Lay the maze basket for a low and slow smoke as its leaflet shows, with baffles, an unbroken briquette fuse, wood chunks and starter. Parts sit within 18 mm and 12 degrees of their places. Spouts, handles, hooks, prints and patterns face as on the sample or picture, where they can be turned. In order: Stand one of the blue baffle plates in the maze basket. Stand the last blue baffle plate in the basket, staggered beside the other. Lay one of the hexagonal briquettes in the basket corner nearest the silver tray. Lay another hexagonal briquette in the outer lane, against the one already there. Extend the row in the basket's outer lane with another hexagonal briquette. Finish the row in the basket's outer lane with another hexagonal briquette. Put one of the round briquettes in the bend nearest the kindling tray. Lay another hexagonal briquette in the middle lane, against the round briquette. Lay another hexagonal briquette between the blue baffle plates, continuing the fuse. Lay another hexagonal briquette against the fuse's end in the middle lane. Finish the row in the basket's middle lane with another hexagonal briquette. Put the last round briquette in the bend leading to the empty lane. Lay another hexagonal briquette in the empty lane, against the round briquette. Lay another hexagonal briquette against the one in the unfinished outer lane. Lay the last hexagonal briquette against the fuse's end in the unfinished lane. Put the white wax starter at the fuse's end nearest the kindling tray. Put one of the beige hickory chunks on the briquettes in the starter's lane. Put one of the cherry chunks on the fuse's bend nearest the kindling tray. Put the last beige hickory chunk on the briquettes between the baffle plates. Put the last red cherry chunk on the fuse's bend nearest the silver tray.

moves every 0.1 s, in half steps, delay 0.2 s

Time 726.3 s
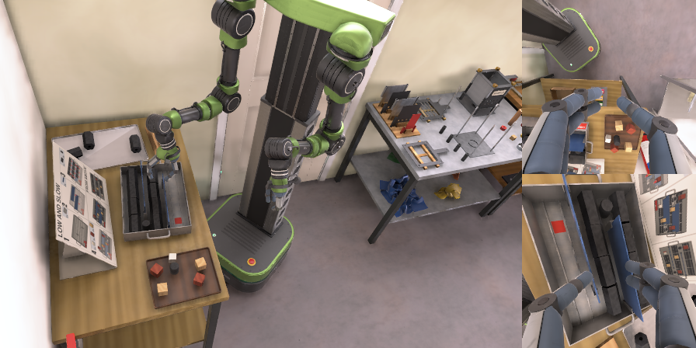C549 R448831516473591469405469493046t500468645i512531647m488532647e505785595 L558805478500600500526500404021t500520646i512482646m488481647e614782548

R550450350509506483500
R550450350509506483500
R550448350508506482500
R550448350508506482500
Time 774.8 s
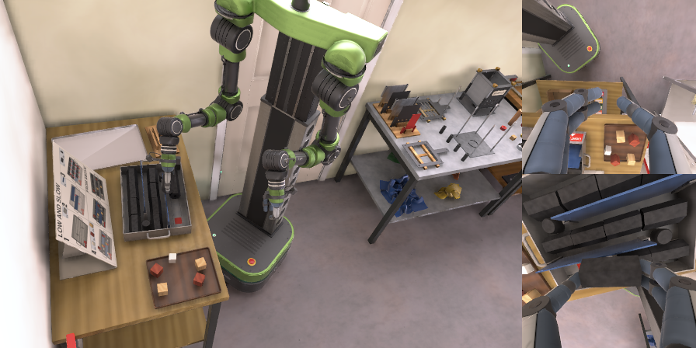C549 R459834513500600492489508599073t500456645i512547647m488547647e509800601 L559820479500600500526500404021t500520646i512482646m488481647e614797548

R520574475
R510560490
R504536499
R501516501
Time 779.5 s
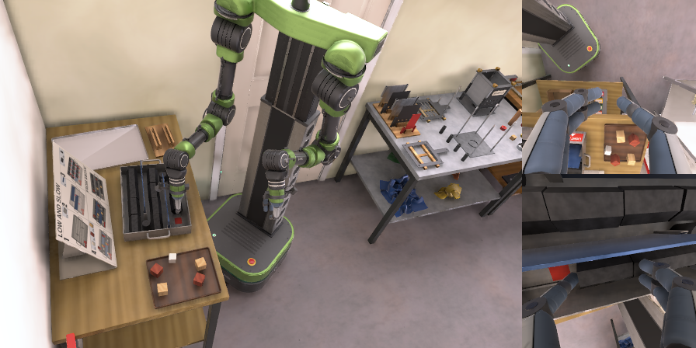C549 R465857510494597521476478595085t500449645i512550646m488551647e503801592 L559820479500600500526500404021t500520646i512482646m488481647e614797548

R504452493
R504420490
R505404485500502500500
R505412459496504498500
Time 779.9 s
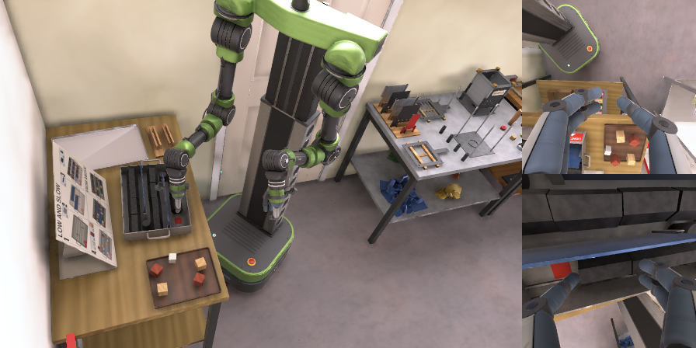C549 R466854509494597522477478595085t500449645i512550646m488551647e503800592 L559820478500600500526500404021t500520646i512482646m488481647e614797548

R507434429493506498500
R510462394489510497500
R510480369486512497500
R511492352485512495500
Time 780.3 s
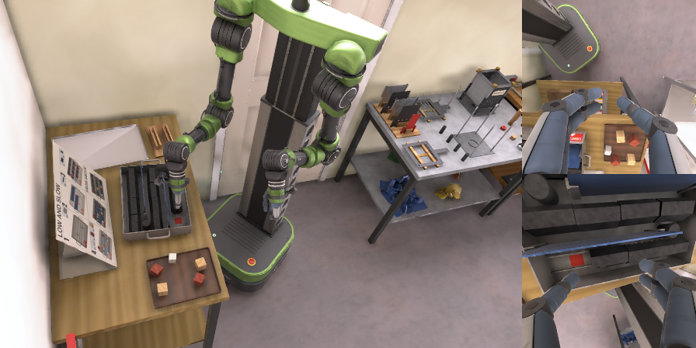C549 R466840504495598520479479596085t500449645i512550646m488551647e501800586 L559820479500600500526500404021t500520646i512482646m488481647e614797548

R514498346483512497500
R512504345482512498500
R514514346482514498500
R512530356482512498500
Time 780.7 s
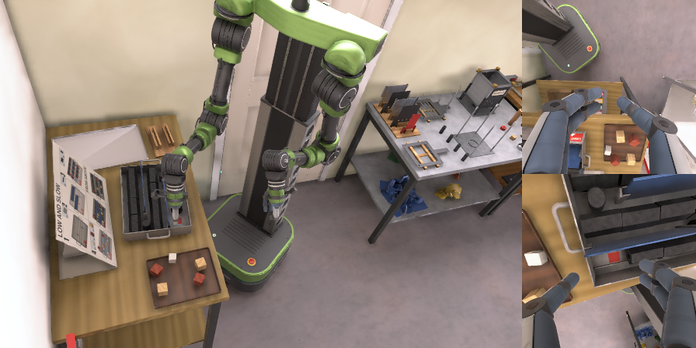C549 R468838481498599513485487598085t500449645i512550646m488551647e496797570 L559820478500600500526500404021t500520646i512482646m488481647e614797548

R512544373483512497500
R509554408487508498500
R506554445492506500500
R502540476
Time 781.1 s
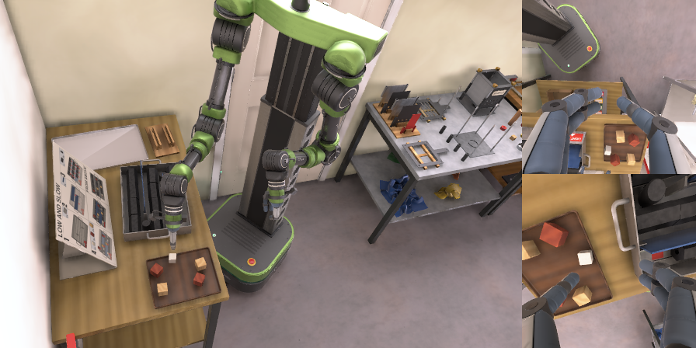C549 R470842456500600504492496600085t500449645i512550646m488551647e493791554 L559820478500600500526500404021t500520646i512482646m488481647e614797548

hold
hold
R501500501497500500500
hold
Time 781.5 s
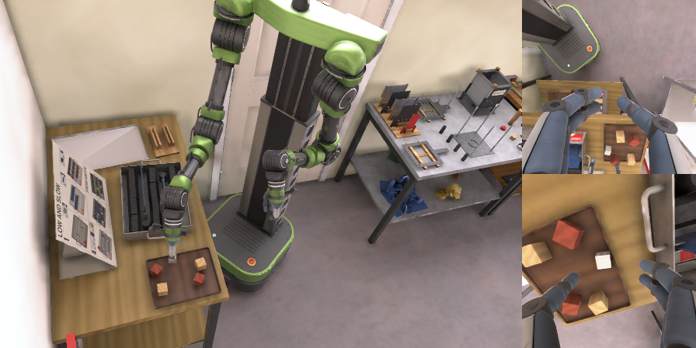C549 R471850449500600501494499600085t500449645i512550646m488551647e492788549 L559820478500600500526500404021t500520646i512482646m488481647e614797548

hold
R499514499500498500500t500509500i500491500m500492499
R497530494499496501500t500513500i500487500m500489499
R497546491t500513500i500487500m500488500
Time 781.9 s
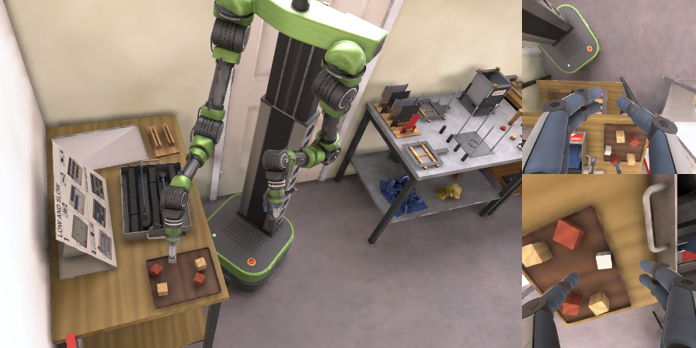C549 R471850449500600500494500600085t500449645i512550646m488551647e493788550 L559820478500600500526500404021t500520646i512482646m488481647e614797548

R497554491499496501500t500512500i500488500m500487500
R497550494t500511500i500489500m500488500
R500540497t500503500i500498500m500498500
R500524500t500509498i500493499m500494499
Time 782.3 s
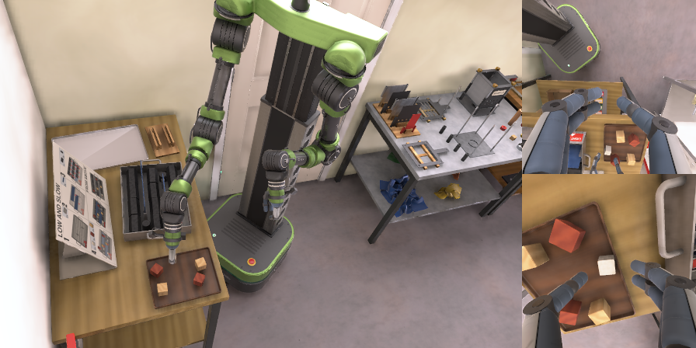C549 R471856447500600500492500600058t500462645i512537646m488538646e492787547 L559820478500600500526500404021t500520646i512482646m488481647e614797548

Rt500501500i500499500m500499500
R500504503t500508498i500493499m500493499
Rt500499501i500499501m500498501
Rt500504500i500497500m500497500
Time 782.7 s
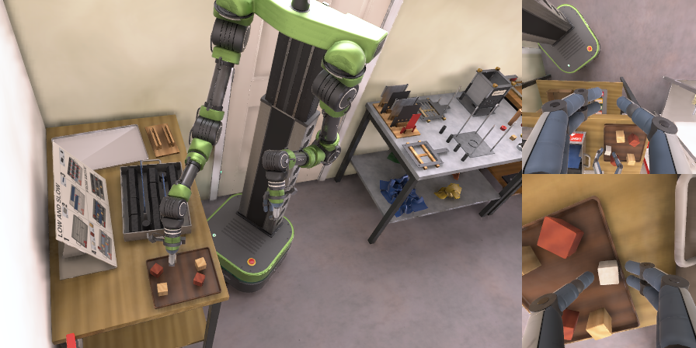C549 R470862447500600500492500600042t500471644i512530646m488531646e491785546 L559820478500600500526500404021t500520646i512482646m488481647e614797548

Rt500497502i500501501m500500501
Rt500503501i500495500m500496500
Rt500504500m500496500
Rt500505500i500495500m500495500
Rt500505500i500495500m500495500
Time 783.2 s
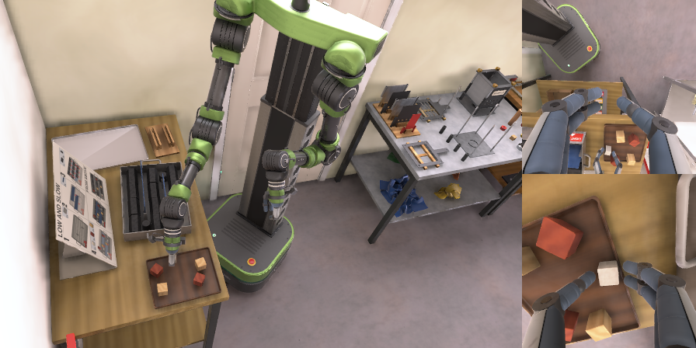C549 R470862447499600500491500600039t500472646i512527647m488528647e491785546 L559820478500600500526500404021t500520646i512482646m488481647e614797548

Rt500505500i500495500m500495500
Rt500505500i500495500m500495500
Rt500501500i500495500m500495500
Rt500502500i500499500m500499500
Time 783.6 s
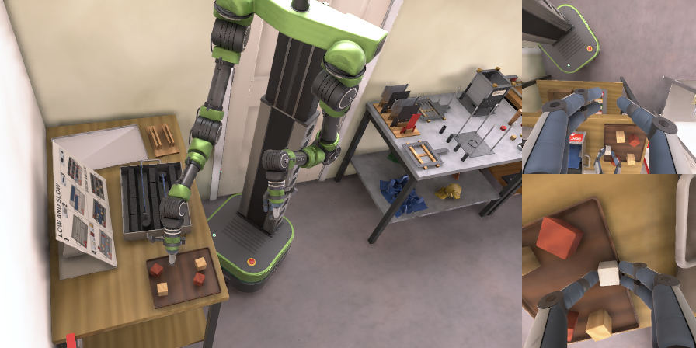C549 R470862447499600500491500600027t500478646i512521647m488522646e491785546 L559820478500600500526500404021t500520646i512482646m488481647e614797548

Rt500506498i500496499m500497499
Rt500510496i500494498m500495498
R501486501t500511496i500493497m500493498
R501462501i500492497
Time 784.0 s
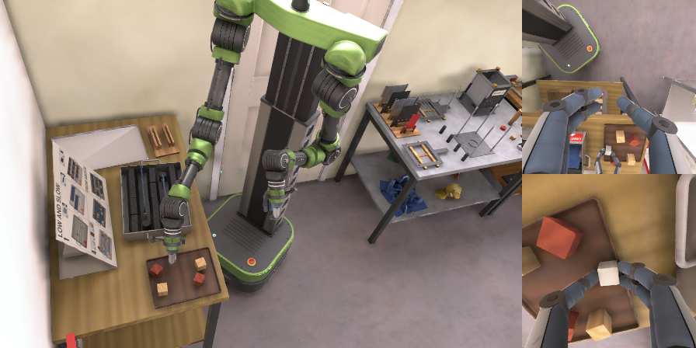C549 R470862447499600500491500600024t500479646i512520647m488521647e491785546 L559820478500600500526500404021t500520646i512482646m488481647e614797548

R501436513500498500500i500491497m500492497
R501416530500496500500
R500414564500494500500
R502424600500490500500
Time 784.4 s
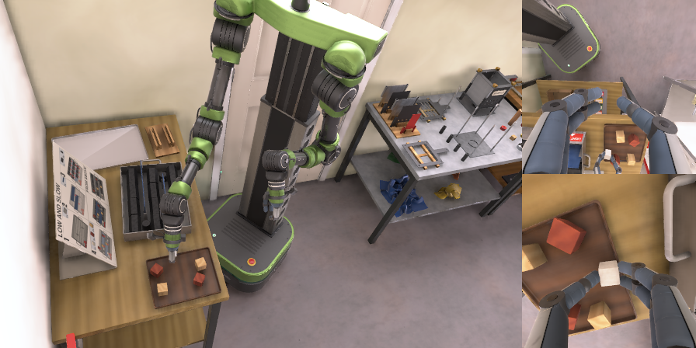C549 R471856447499600500491500600023t500480645i512520647m488521646e492786547 L559820478500600500526500404021t500520646i512482646m488481647e614797548

R501438632500486500500
R501446649501484499500
R502454650501484499500
R502462642501484499500
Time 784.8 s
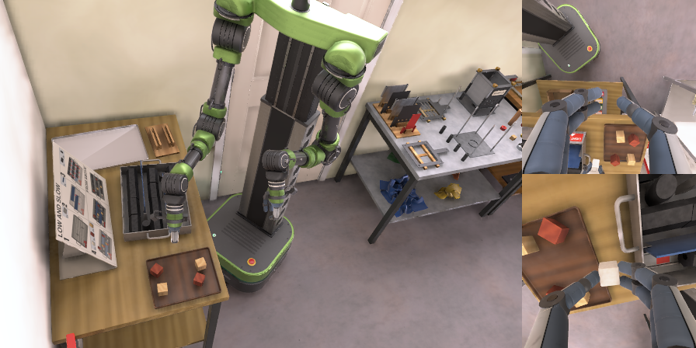C549 R471844463499600499485501599023t500480645i512520647m488520646e494793560 L559820478500600500526500404021t500520646i512482646m488481647e614797548

R503486619501486499500
R502522586
R502550554
R501564527
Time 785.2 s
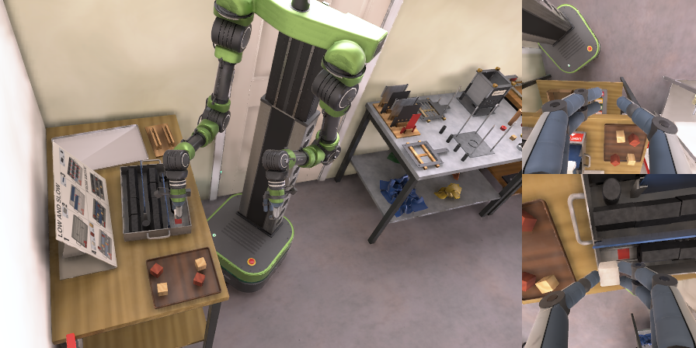C549 R471839484500600499477501597023t500480645i512520647m488520646e498799579 L559820479500600500526500404021t500520646i512482646m488481647e614797548

R500554511
R500534506
hold
hold
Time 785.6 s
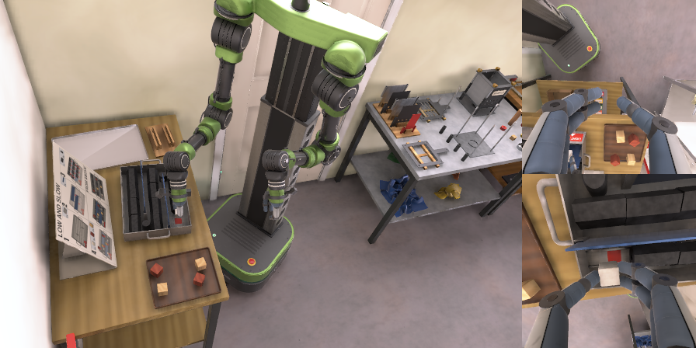C549 R471848489500600500476500597023t500480645i512520647m488520646e501800585 L559820478500600500526500404021t500520646i512482646m488481647e614797548

hold
hold
R500512500501500504500
R500524500503500506500
R500534500
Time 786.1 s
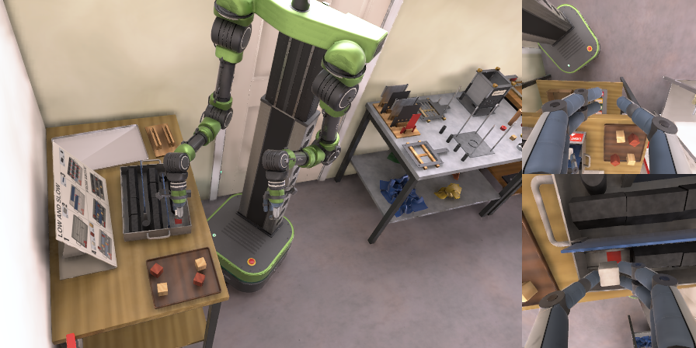C549 R471849489500600500476500597023t500480645i512520647m488520646e501800586 L559820478500600500526500404021t500520646i512482646m488481647e614797548

R501536501
R501536501
R501536501
R501536501
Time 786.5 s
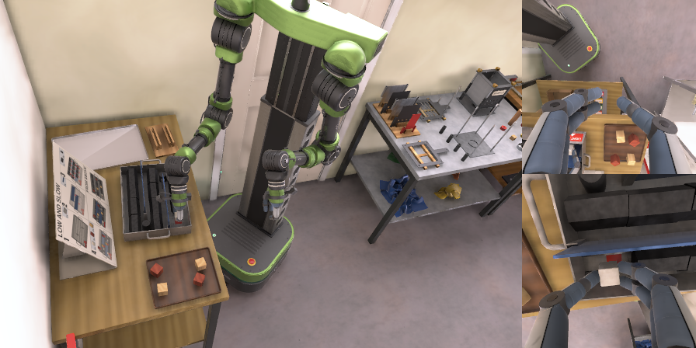C549 R470854489498600501476498597023t500480645i512520647m488520646e501800585 L559820478500600500526500404021t500520646i512482646m488481647e614797548

R501532501
R501522501
R501512501
hold
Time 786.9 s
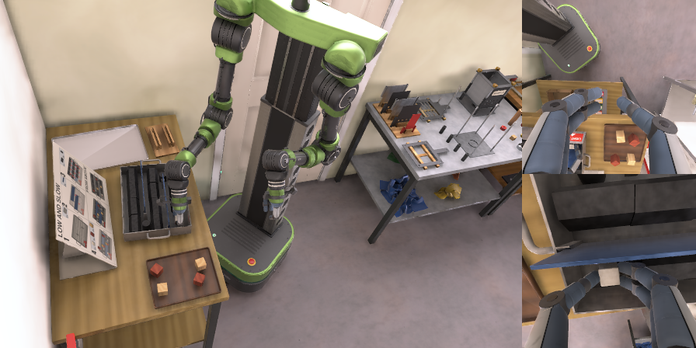C549 R471860489498600501476498597023t500480645i512520647m488520646e501800585 L559820478500600500526500404021t500520646i512482646m488481647e614797548

hold
hold
Rt500507498i500493498m500494499
Rt500502499i500498499m500498499
Rt500499500i500501500m500501500
